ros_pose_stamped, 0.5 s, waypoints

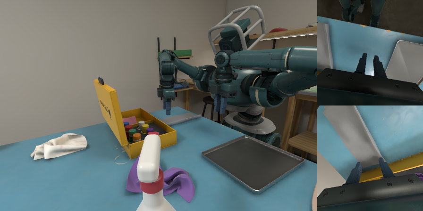R 448 -25 82, -3 -18 -98, 23 95 -19, 49. L 296 169 106, 0 -7 -100, -1 100 -7, 20. Base. Camera 792 669 338, -38 -88 -29, -91 41 -6
right_pose: {position: {x: 0.4483, y: -0.0255, z: 0.0823}, orientation: {x: -0.118, y: -0.989, z: 0.094, w: 0.006}}
right_gripper: {position: 0.0487}
left_pose: {position: {x: 0.2960, y: 0.1690, z: 0.1059}, orientation: {x: -0.005, y: 0.999, z: -0.035, w: 0.001}}
left_gripper: {position: 0.0202}
base: {forward: 0.0000, left: 0.0000, turn_left: 0.000}

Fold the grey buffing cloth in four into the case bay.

right_pose: {position: {x: 0.4156, y: -0.0461, z: 0.0729}, orientation: {x: -0.388, y: -0.920, z: 0.051, w: 0.006}}
right_gripper: {position: 0.0602}
left_pose: {position: {x: 0.3963, y: 0.2487, z: 0.1224}, orientation: {x: -0.005, y: 1.000, z: -0.001, w: 0.000}}
